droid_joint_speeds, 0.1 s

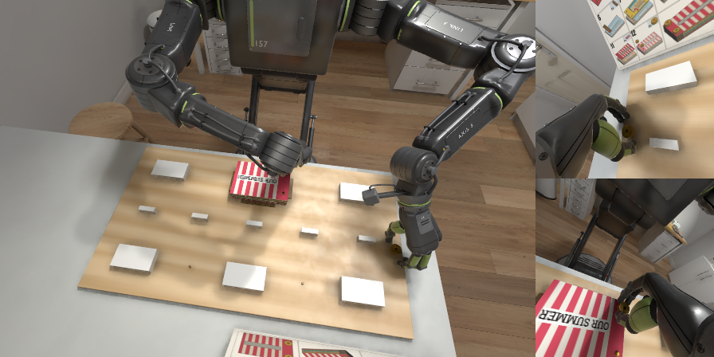R joints 85 4 -94 75 123 -88 -96, 369 58 56, 0 -1 -100, -97 26 -1, 14, tips 16 33 124, 23 60 125, 6 64 125, -10 41 65, -21 39 58. L joints 93 58 -110 102 49 -66 88, 540 341 27, 0 -1 -100, -86 -50 0, 40, tips 15 -19 124, 24 -74 125, 6 -74 125, -10 -40 66, -22 -39 60. Torso joints 335. Base. Camera 777 59 636, -54 -6 -84, -14 99 2

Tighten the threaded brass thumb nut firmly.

[-0.01, 0.68, -0.03, 0.96, -0.39, 1.40, 2.02, 1.00, 0.000, 0.000, 0.000, 0.000, 0.000, 0.000, 0.000, 0.000, 0.000, 0.000, -0.003, -0.025, 0.006, 0.012, -0.014, 0.00, 0.01, 0.00, 0.00, 0.00, 0.01, 0.00, 0.58, 0.000, 0.000, 0.000, 0.000, 0.000, 0.000, 0.000, 0.000, 0.000, 0.000, 0.000, 0.000, 0.000, 0.000, 0.000, 0.001, 0.000, 0.000, 0.00]
